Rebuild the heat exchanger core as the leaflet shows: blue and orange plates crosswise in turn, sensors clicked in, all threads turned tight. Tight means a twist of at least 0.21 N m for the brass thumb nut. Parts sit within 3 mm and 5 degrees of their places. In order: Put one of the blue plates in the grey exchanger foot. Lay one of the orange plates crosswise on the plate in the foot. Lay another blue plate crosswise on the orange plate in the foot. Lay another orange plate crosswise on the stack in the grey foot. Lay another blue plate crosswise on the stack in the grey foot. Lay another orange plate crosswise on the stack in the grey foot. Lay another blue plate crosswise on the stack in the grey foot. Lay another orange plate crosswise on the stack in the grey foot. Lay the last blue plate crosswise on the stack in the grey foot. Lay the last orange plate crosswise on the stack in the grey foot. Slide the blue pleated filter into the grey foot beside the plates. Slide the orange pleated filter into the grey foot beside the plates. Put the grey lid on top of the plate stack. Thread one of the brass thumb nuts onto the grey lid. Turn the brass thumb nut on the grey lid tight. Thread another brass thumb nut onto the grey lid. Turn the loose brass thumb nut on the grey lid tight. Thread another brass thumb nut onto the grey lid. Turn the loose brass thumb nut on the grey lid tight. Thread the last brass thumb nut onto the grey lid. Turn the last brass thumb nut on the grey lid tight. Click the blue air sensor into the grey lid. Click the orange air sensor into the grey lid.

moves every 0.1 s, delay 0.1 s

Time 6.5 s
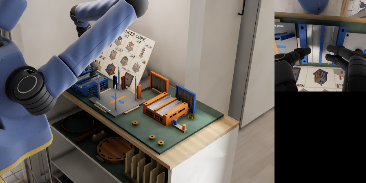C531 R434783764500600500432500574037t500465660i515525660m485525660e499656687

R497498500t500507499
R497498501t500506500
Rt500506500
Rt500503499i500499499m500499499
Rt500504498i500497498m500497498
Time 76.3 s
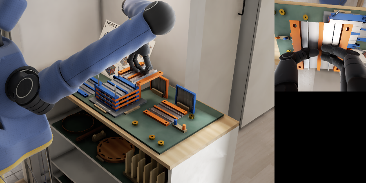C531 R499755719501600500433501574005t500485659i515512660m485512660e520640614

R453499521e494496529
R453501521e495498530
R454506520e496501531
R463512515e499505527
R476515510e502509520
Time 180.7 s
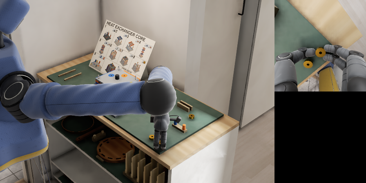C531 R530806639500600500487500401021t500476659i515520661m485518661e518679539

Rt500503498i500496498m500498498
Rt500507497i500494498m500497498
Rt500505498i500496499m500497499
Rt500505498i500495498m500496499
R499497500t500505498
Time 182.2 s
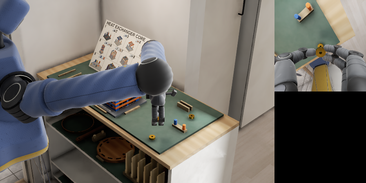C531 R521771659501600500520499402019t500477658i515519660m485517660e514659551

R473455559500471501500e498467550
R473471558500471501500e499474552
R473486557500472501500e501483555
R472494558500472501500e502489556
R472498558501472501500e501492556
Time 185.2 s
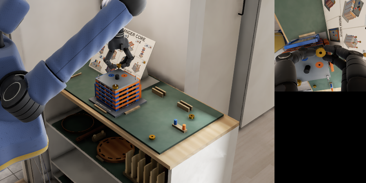C531 R478769753500600500590500543018t500477658i515519660m485517660e496641651

R498506501500506499500
R498502500500512500500
R499499500500522500500
R499499501500531500500
R498499501500540500500
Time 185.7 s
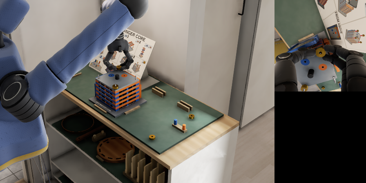C531 R478771753500600500599500514018t500477658i515519660m485517660e498645651

R498499501500547500500
R499500501500550500500e510517502
R499499501500551500500
R499499501500551500500
R499499501500550500500
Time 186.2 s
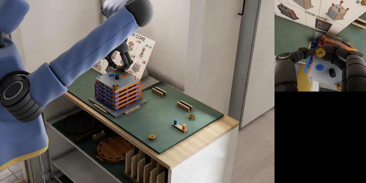C531 R477771753500600501567500425018t500477659i515518660m485517660e504653650

R499499501500550500500
R499499501500551500500
R499499501500551500500e507515503
R500499501500551500500
R499499500500551500500
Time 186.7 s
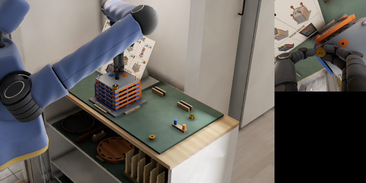C531 R478770753500600501489501401018t500477659i515518660m485517660e509661651

R500500500500550500500
R500499500500550500500
R499499500500550500500e501505502
R499499500500548500500e496494502
R499499500500546500500
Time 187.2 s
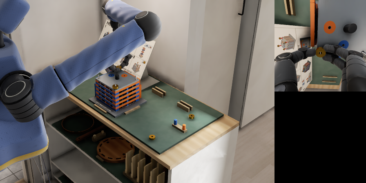C531 R478770754500600500411500454018t500477659i515518660m485517660e510665651

R499499500500545500500e503508501
R499499499500545500500e502505501
R499499500500545500500e497494501
R499499500500547500500
R498499499500549500500e503507500
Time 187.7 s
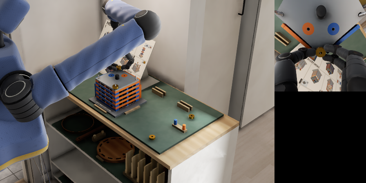C531 R478770753500600500404500527018t500477659i515519660m485517660e511666651

R499499499500549500500e499497499
R498499500500546500500e497493500
R498499500500545500500
R498499500500545500500
R498499500500545500500e499498500
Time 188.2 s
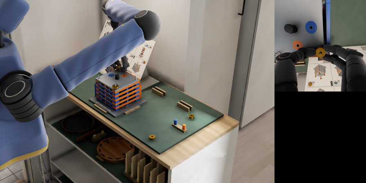C531 R478771753500600500465500594018t500477659i515519660m485517660e512667651

R498499500500546499500e496492500
R497498500500548499500
R498499500500549500500i500492496m500496498e505513501
R498499501500548500500e500500500
R498499501500545500500e497493500
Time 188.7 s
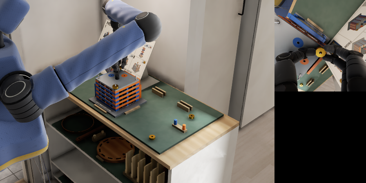C531 R478771753500600500541500591018t500477659i515518660m485517660e511667651

R498498501500533500500
R498499500500516500500
hold
hold
Rt500506497i500493497
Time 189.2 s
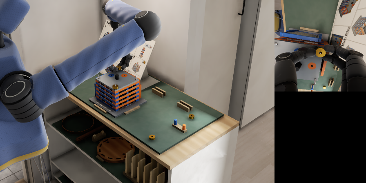C531 R478771753500600500567500575018t500477659i515518660m485517660e511666651

R498499501500498500500t500503498i500497498m500498499e498495500
R498498501500494500500t500499500i500499500m500501500e495489500
R498498501500488500500t500498500i500502500m500502500
R499498501500480500500t500497500i500503500m500503500
R499497501500467500500t500496500i500504500m500504500e495490500
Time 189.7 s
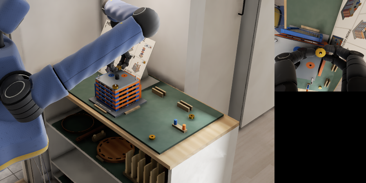C531 R478771753499600500553500585023t500475659i515521660m485519660e509662651

R499497500500456499500t500494501i500507500m500508500
R499498500500451499500t500496500e492485500
R499498501500450500500t500499500
R500498500500450500500t500501499i500501500e492486500
R499498501500450500500t500502500
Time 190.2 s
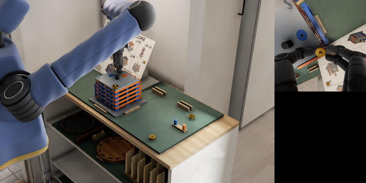C531 R478770753500600500470500595034t500470659i515527660m485527660e505654651

R499498501500450500500e490485501
R499499501500449500500
R498499500500449500500e489484502
R498499500500449500500
R499498501500447500500e486483503
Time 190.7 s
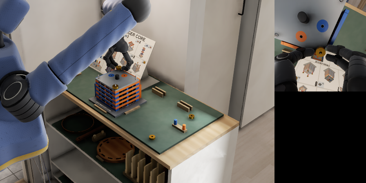C531 R478770753500600500403500524033t500472659i515527660m485527660e499645651

R499499501500448500500
R499498501500448500500
R498498501500448500500e484483504
R498499500500448500500
R498499500500448499500
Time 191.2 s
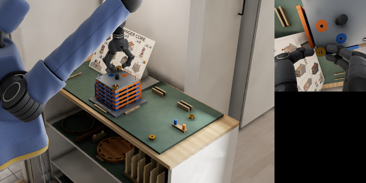C531 R478770753500600500419500442033t500472659i515527660m485527660e490635653

R498499500500448500500e483484505
R498498501500447500500
R499498501500448500500
R498499500500447500500e480485505
R499499500500446500500
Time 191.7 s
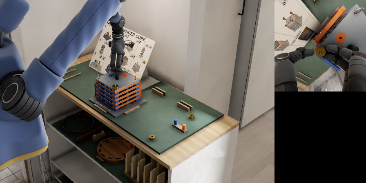C531 R478770753500600500511500401033t500472659i515527660m485527660e480626655

R499498500501445500500
R498498500500446500500e478486507
R498498500500445500500
R498499501500445500500e475488510
R499499500500445500500
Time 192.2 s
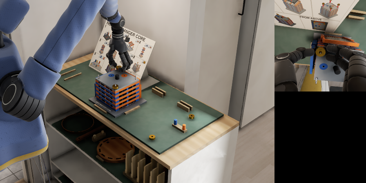C531 R477770753500600500584500446033t500472659i515527660m485527660e467618659

R500499500500445500500
R499499500500446500500e476491511
R499500500500447500500
R499500500500464500500
R499499500500484500500
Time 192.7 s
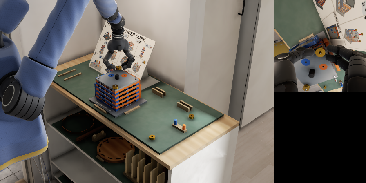C531 R478770753500600500594500535033t500472659i515527660m485527660e454613664

hold
hold
hold
hold
R498499500500502500500t500505500i500495500m500495500
